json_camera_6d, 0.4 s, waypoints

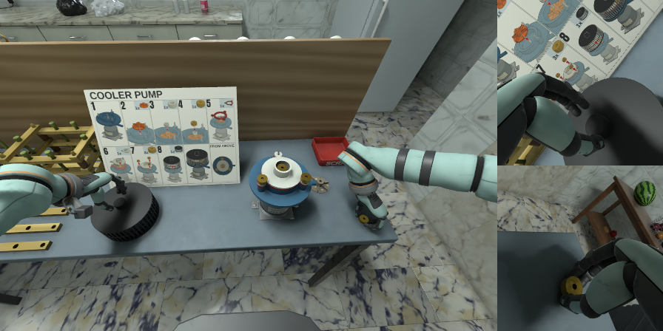R 332 154 579, -1 65 76, 59 62 -52, 17, tips 13 24 104, 20 54 105, 5 53 105. L -344 86 519, 0 66 76, -12 75 -65, 36, tips 13 -15 105, 20 -63 106, 5 -63 105. Base. Head -2 41. Camera 551, 1 -65 -76
{"right": {"position": [0.332, 0.154, 0.579], "rotation": [0.809, -0.440, 0.389, 0.588, 0.620, -0.521], "gripper": 0.017, "thumb": [0.013, 0.024, 0.104], "index": [0.020, 0.054, 0.105], "middle": [0.005, 0.053, 0.105]}, "left": {"position": [-0.344, 0.086, 0.519], "rotation": [0.992, 0.095, -0.081, -0.125, 0.749, -0.650], "gripper": 0.036, "thumb": [0.013, -0.015, 0.105], "index": [0.020, -0.063, 0.106], "middle": [0.005, -0.063, 0.105]}, "base": [0.000, 0.000, 0.000], "head": [-0.041, 0.717]}

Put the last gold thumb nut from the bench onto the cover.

{"right": {"position": [0.316, 0.124, 0.554], "rotation": [0.594, -0.604, 0.531, 0.804, 0.458, -0.380], "gripper": 0.002, "thumb": [0.014, 0.038, 0.100], "index": [0.019, 0.046, 0.103], "middle": [0.005, 0.047, 0.103]}, "left": {"position": [-0.344, 0.086, 0.519], "rotation": [0.992, 0.095, -0.081, -0.125, 0.750, -0.650], "gripper": 0.036, "thumb": [0.013, -0.015, 0.105], "index": [0.020, -0.063, 0.106], "middle": [0.005, -0.064, 0.105]}, "base": [0.000, 0.000, 0.000], "head": [-0.040, 0.717]}
